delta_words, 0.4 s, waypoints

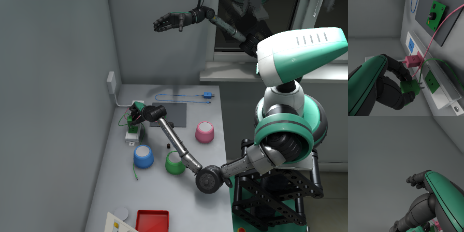R -33 673 1210, -41 4 -91, -91 0 41, 96, tips 15 -12 123, 21 106 124, 4 106 125, -13 107 122, -28 104 102. L -202 1021 993, -70 71 3, -4 1 -100, 22, tips 14 -26 124, 23 -61 125, 6 -66 126, -10 -43 56, -22 -41 51. Base. Camera 1962, -1 71 71, 100 1 0

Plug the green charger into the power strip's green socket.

R near 1 tipaway 0 L left 1 down 11 cw 1 tipright 9 close 15t501475492i498509497m500517492r500500499l501501501
